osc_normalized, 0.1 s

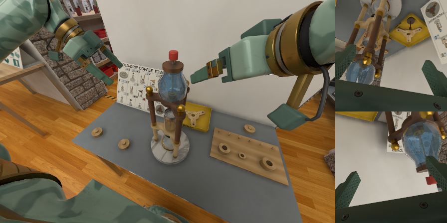R 418 12 1222, 59 50 -64, -64 77 0, 110. L 421 337 1166, 23 -54 -81, 91 40 -1, 110. Base. Head 22 46. Camera 151 30 1348, 64 26 -72, 37 -93 0

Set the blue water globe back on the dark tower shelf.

[0.000, 0.000, 0.000, 0.000, 0.000, 0.000, -1.00, 0.000, 0.000, 0.000, 0.000, 0.000, 0.000, -1.00, 0.000, 0.000, 0.000, 0.000, 0.000]
